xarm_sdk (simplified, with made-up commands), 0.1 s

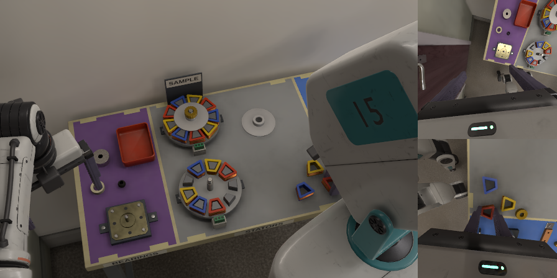R 294 -227 17, 0 0 -100, 91 -42 0, 34. L 480 340 284, 0 0 -100, 0 -100 0, 128. Camera -10 344 1140, 44 -30 -85, -57 -82 -1
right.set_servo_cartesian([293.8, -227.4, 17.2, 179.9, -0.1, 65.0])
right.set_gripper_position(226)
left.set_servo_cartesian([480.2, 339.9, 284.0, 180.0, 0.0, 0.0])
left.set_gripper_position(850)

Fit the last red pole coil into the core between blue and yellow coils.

right.set_servo_cartesian([293.8, -227.4, 24.2, 179.9, -0.1, 65.0])
right.set_gripper_position(178)
